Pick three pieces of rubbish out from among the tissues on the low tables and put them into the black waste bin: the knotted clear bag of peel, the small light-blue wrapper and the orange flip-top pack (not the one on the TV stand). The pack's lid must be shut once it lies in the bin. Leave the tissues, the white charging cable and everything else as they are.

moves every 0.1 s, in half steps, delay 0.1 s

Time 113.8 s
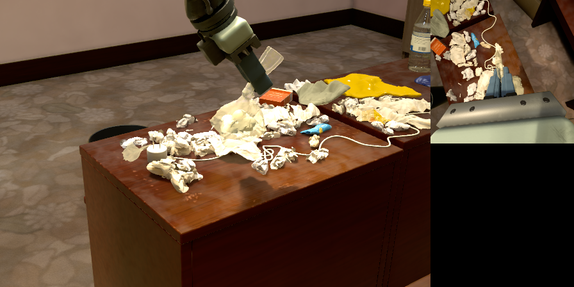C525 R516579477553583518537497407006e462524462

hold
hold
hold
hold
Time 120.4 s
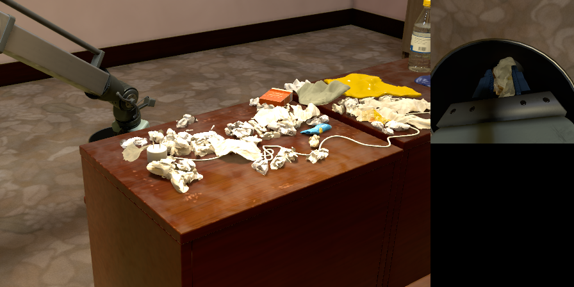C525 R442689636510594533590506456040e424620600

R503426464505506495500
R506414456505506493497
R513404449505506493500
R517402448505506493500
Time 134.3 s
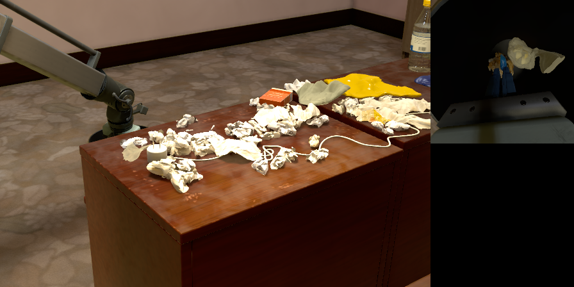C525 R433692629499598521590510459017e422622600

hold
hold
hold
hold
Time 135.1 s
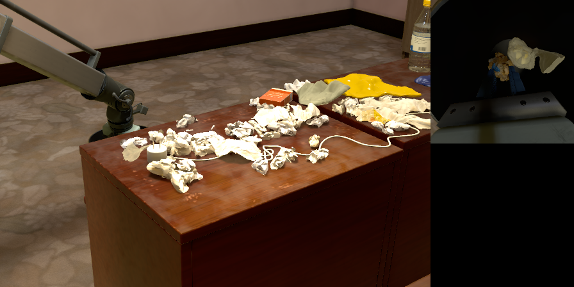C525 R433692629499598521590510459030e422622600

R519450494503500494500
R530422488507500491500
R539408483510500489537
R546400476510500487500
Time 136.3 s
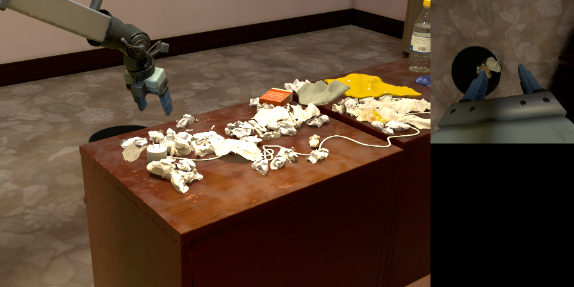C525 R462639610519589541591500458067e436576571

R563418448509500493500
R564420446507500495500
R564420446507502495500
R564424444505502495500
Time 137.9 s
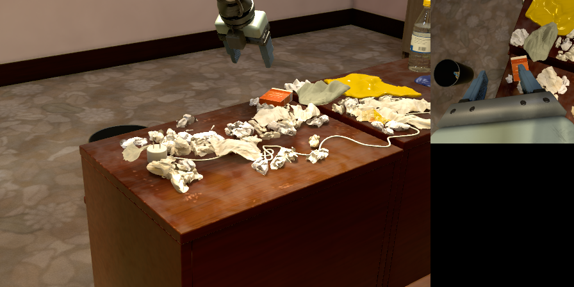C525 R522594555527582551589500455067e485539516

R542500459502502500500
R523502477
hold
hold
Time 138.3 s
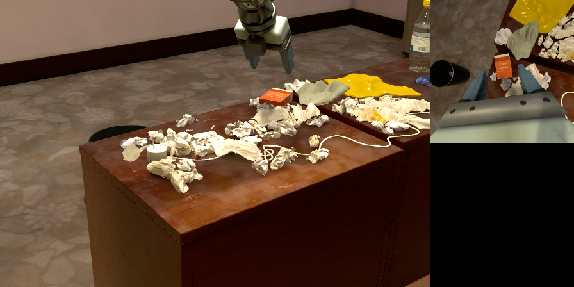C525 R527594550527581552589500454067e490540511

hold
hold
R506516513
R514536528
R521554539
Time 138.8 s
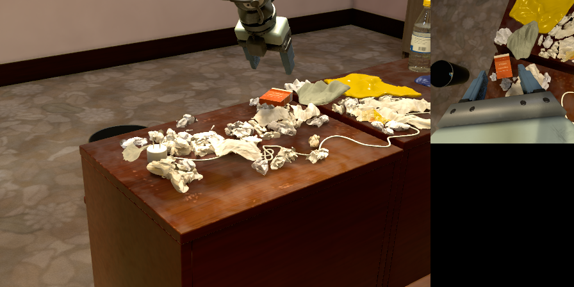C525 R528596551527581552589500454067e491543513

R521560543
R515558536
R511548524
R507538511
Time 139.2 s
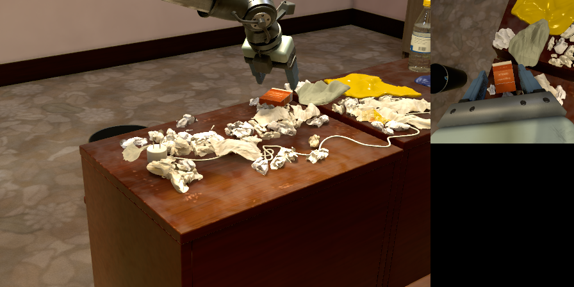C525 R532608559527581552589500454067e495554520

R503536506
R502522502
hold
R500500500
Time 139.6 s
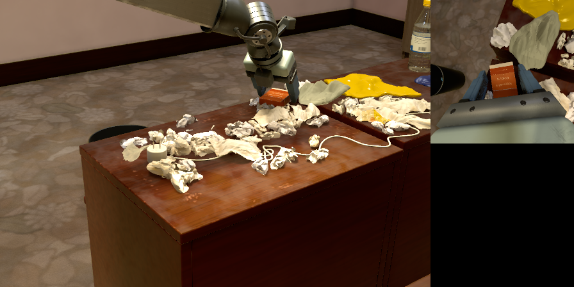C525 R533614560527581552589500454067e496558521

R500500500500500500497
hold
hold
hold
R500500500500500500497
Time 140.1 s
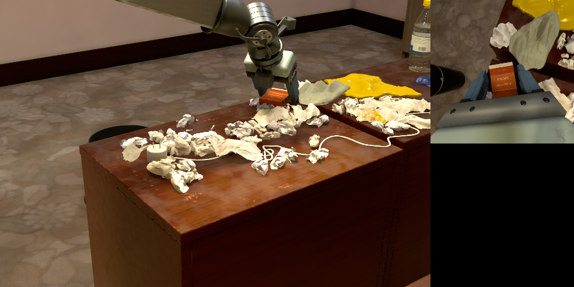C525 R533614560527581552589500454064e496558521

hold
R500500500500500500497
hold
R500500500500500500497
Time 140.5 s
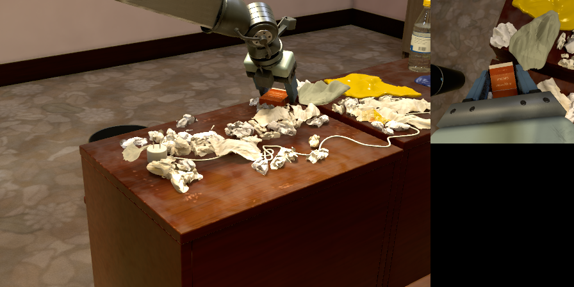C525 R533614560527581552589500454058e496558521

hold
R500500500500500500497
hold
R500500500500500500497
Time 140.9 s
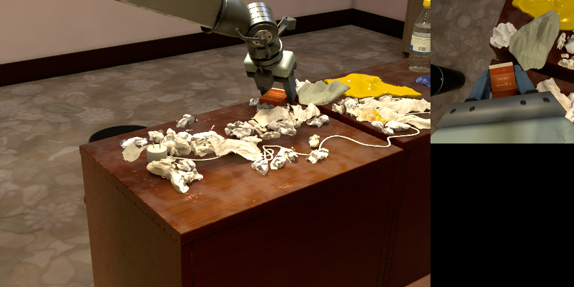C525 R533614560527581552589500454049e496558521

hold
R500500500500500500497
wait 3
R503490506
R506482513
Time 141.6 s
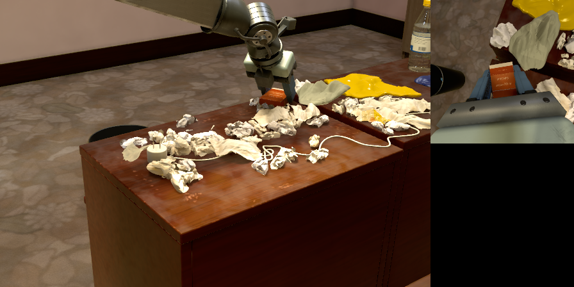C525 R533613561527581552589500454048e496558522

R506478513
R505480509
R503482506
R501484504
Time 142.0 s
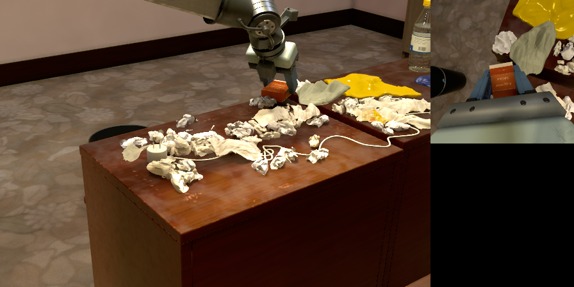C525 R534609563527581552589500454048e497554523

R500484500
R500482500
R500482500
R500484500
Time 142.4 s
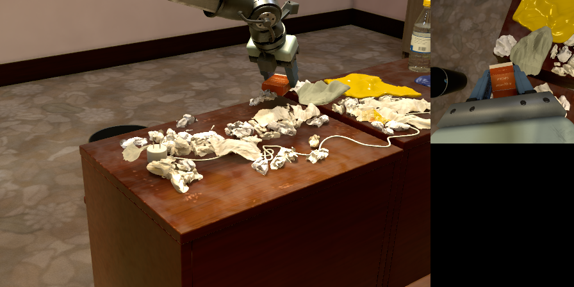C525 R534605563527581552589500454048e497551524

R500484500
R500484500
R500484500
R500486500
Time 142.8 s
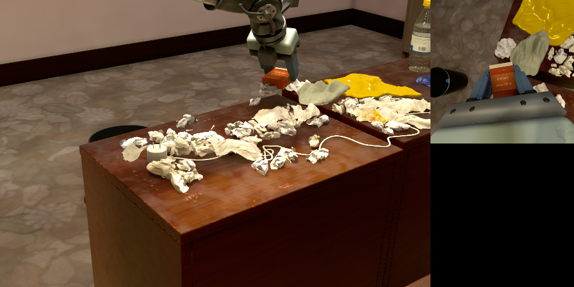C525 R534602563527581552589500454048e497547524

R500490500
hold
hold
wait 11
R498502498507500495500
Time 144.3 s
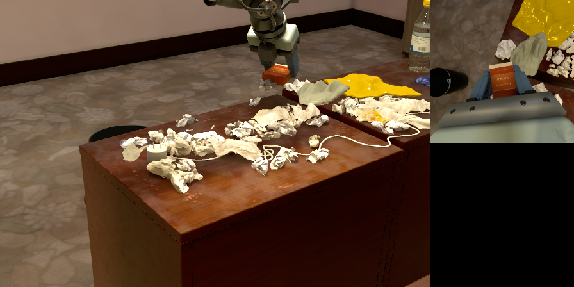C525 R534601563527581552589500454048e497546524

R497504496515500492500
R495506491521500491500
R495506489524500487500
R495506489526500485500
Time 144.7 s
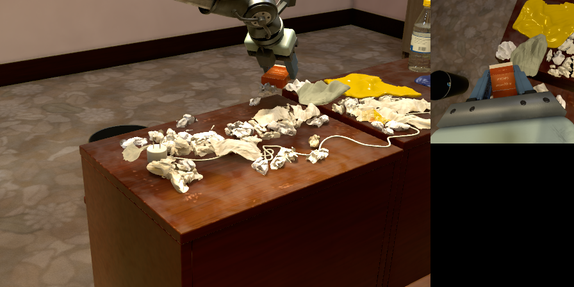C525 R533602562532571562589500454048e493552517

R493506491528500486500
R495506489528500488500
R495504489524500487500
R497506494517500490500
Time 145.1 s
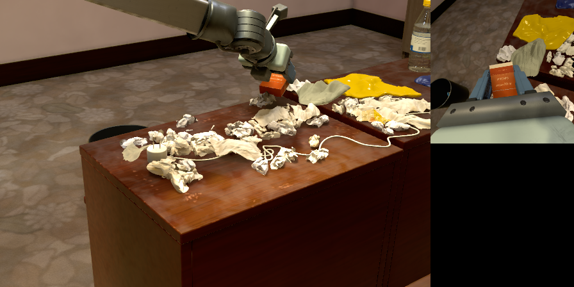C525 R532603560538557573589500454048e489562508

R498506498513500494500
R500510500508500497500
R501514504
R503514506
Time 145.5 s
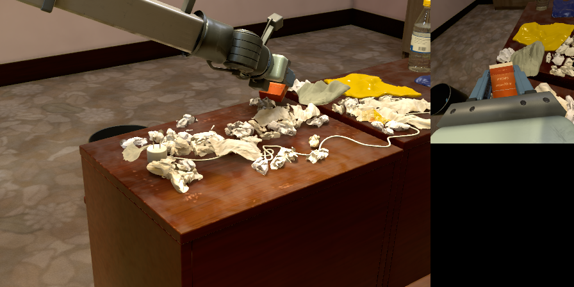C525 R532605559540548578589500454048e488567507

R503512506
R503510506
R505506509
R505502511
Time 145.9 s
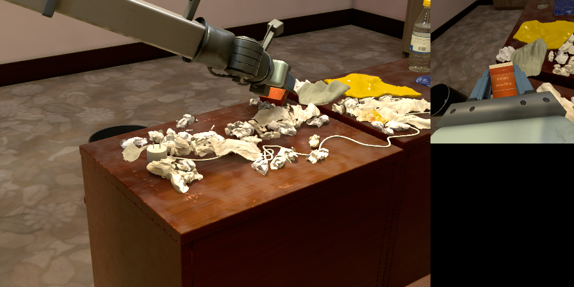C525 R533607561540549578589500454048e489569508

R505498511
R505492509498500500500
R503484506494500501500
R501476504494500503500
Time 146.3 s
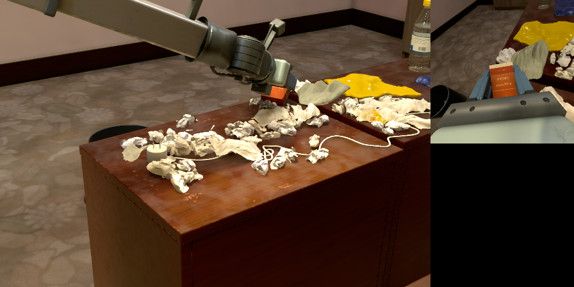C525 R534606563540550577589500454048e490567510

R501472504493500505500
R502474502491500505500
R502474502492500503500
R502484500
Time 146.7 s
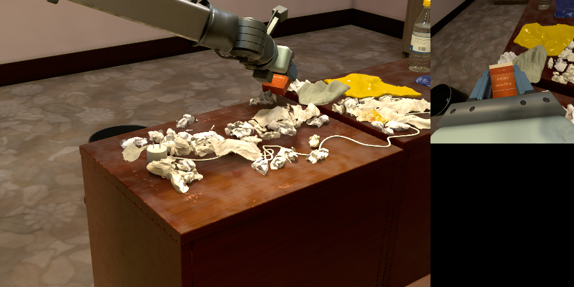C525 R534601563539555574589500454048e491559512

hold
hold
hold
R500504500494500503500
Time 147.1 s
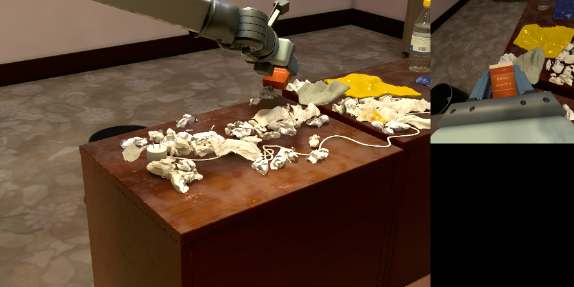C525 R534599563539556574589500454048e491558512

R500510500487500508500
R498516500478500511500
R498520498474500515500
R498522498470500516500
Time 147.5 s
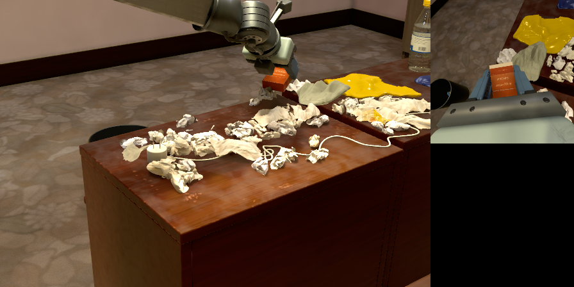C525 R534602563534568565589500454048e493554517

R498524498468500516500
R498524498468500516500
R499522496468500516500
R499520494470500516500
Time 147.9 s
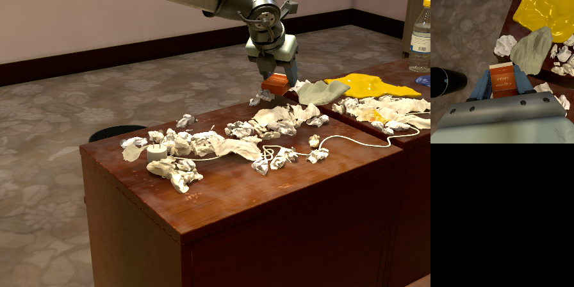C525 R534607563525584547589500454048e498551525

R497518496472500514500
R496516497478500511500
R498510498485500508500
R501504496491500505500
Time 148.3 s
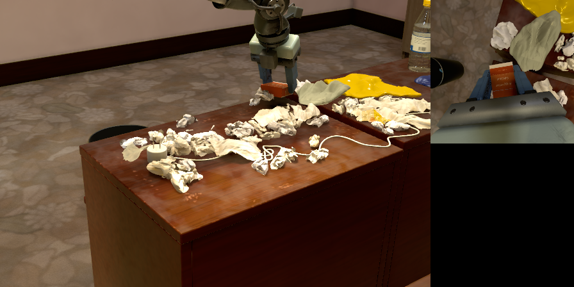C525 R533610562517593533589500454048e502549532

hold
R500500500
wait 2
R500502500504500499500
R500504500509500495500
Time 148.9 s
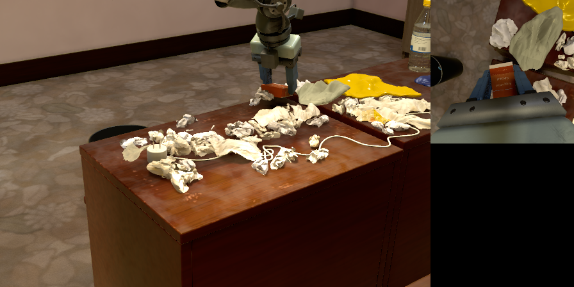C525 R533610562517593532589500454048e502549532

R500506498511500493500
R498506498511500493500
R498506498511500495500
R498504498511500495500
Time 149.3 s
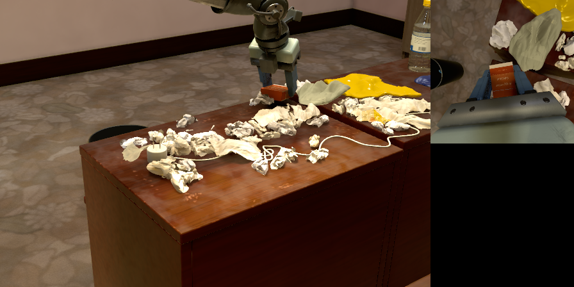C525 R533612561521590539589500454048e500552528

R500504498511500493500
R500504500511500493500
R498506500511500495500
R498506498511500495500
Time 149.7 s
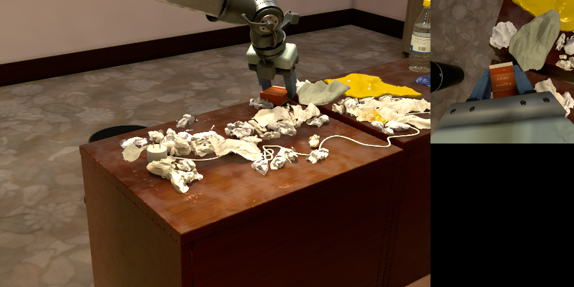C525 R533613561524586546589500454048e498555525

R498506498511500493500
R500504498511500495512
R500502498506500497500
hold
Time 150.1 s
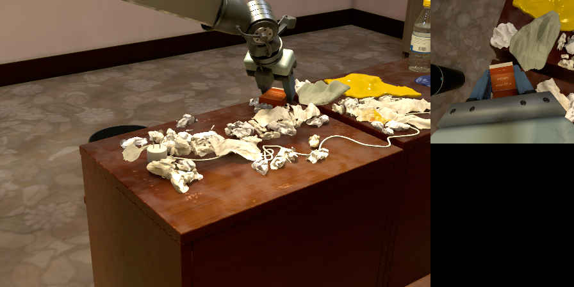C525 R533614561527581552589500454048e496558521

hold
hold
hold
hold
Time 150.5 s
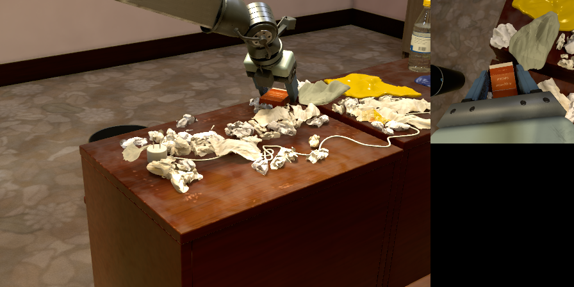C525 R533614561527581552589500454060e496558521

hold
R500478500
R500456500498498500497
R499454496493490495500
R497472492487480492500
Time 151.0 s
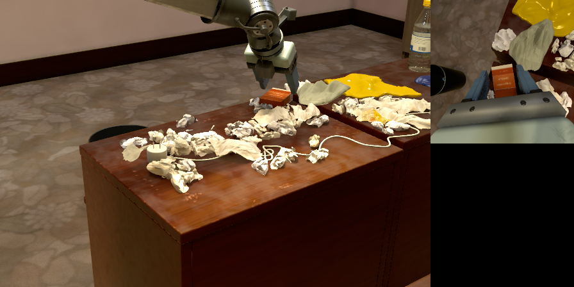C525 R533607560527582551590498456059e496552521

R495486489483474490500
R496496487483472488497
R496502487483470488500
R498502488481470489497
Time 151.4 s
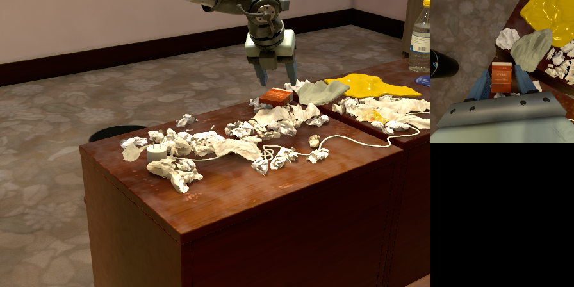C525 R532605558524585546596486476054e496548522

R498502488481470489500
R496500487483470490497
R496500485483468492500
R496500487483468492497
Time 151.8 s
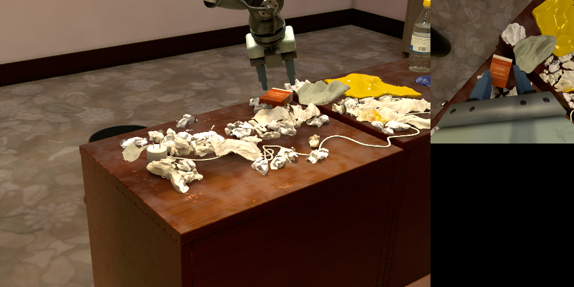C525 R531605555521589540597477501048e498546522

R498502488483468492500
R496500487485470494497
R498500488485468494500
R496500487485468494497
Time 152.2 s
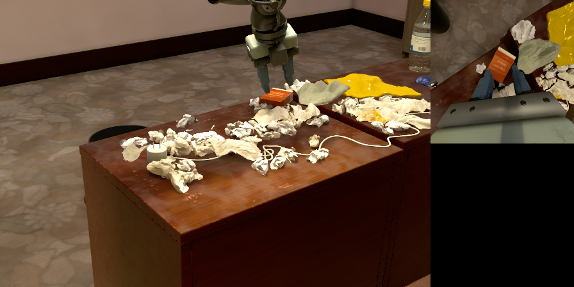C525 R530606552517593533593474526042e499545523

R496500487485468494500
R496500485485466494497
R498500488484466496500
R496502487484466496497
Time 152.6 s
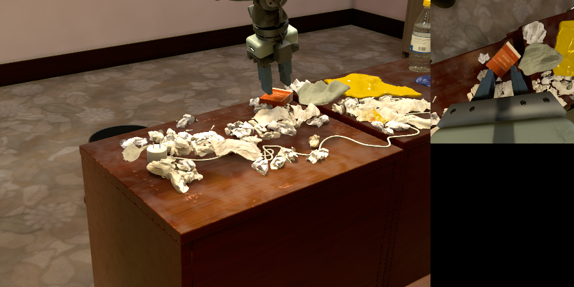C525 R530606549514595527583474550036e500543524

R496502487486466496500
R496500485486468496497
R498500488486468498500
R496500487486466498497
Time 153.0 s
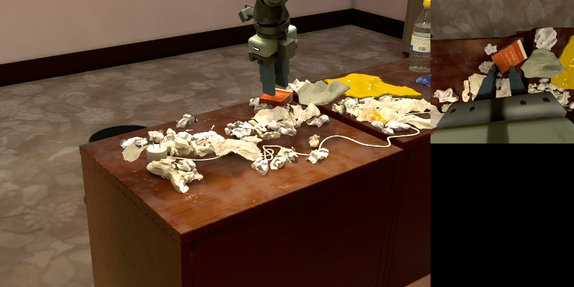C525 R529606547510598520567479571030e501542525

R496500487488466500500
R496500487488470500497
R497500492492476499500
R499500494494482499497
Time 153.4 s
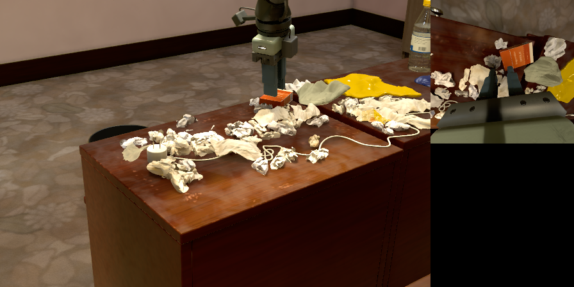C525 R528606544507599514549485586024e502542526

hold
R500500500498498500497
hold
R500500500500500500497
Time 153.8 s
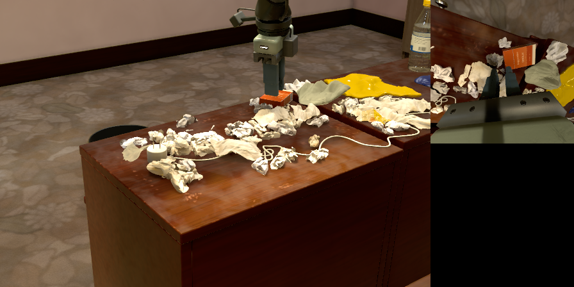C525 R528606544507599512546486588018e502542527

hold
R500500500500500500497
hold
R500500500500500500497
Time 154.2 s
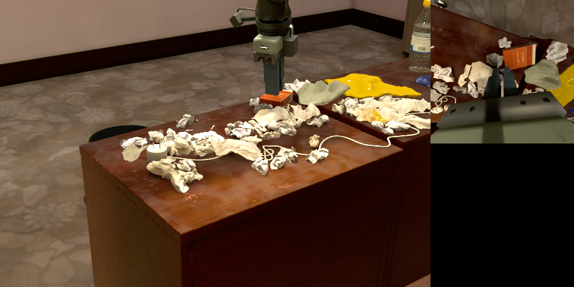C525 R528606544507599512546486588012e502542527

hold
R500500500500500500497
hold
R498502502
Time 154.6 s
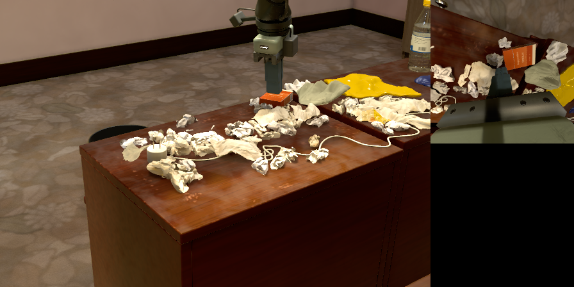C525 R528606544507599512546486588000e502542527

R496504501500500502500
R494506503
R494508503
R491508505498500500500
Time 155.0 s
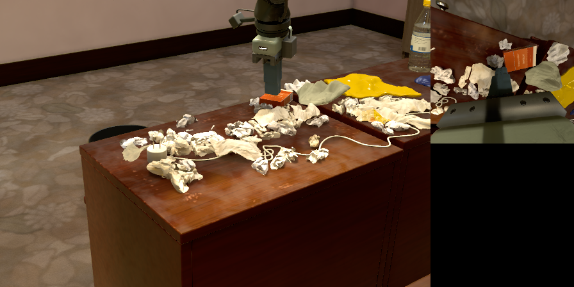C525 R527607544506599512546487588000e502543527

R491508505
R491508505498500502500
R494510503
R494510503
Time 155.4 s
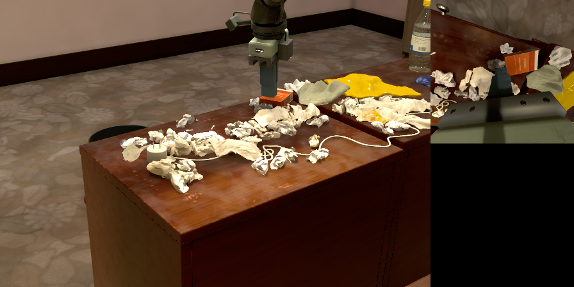C525 R525609545505599511546488588000e501544529

R492508503498500500500
R492508503
R494508503
R496508501
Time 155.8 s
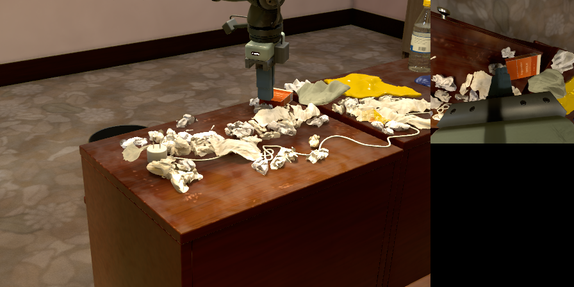C525 R524611546505599510546489588000e499546530

R498508502500500502500
R498510500
R500510500
R500508500
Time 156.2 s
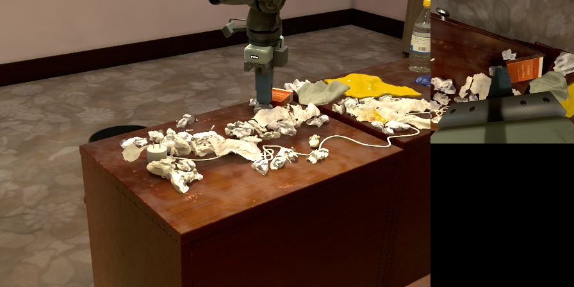C525 R523612546505599510546489588000e499548530

R500508500
R500510500
R500510500
R500510500
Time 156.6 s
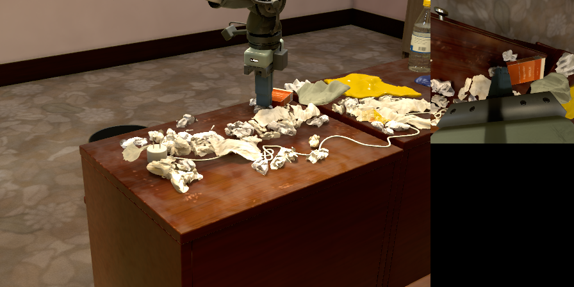C525 R523614546505599510546489588000e499549530

R500510500
R500498500
hold
hold
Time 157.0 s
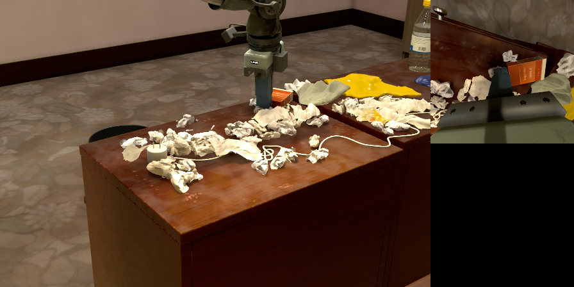C525 R523614546505599510546489588000e499549530

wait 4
R500502500500500500516
R502502502
R503502504
R503500506
R503500506
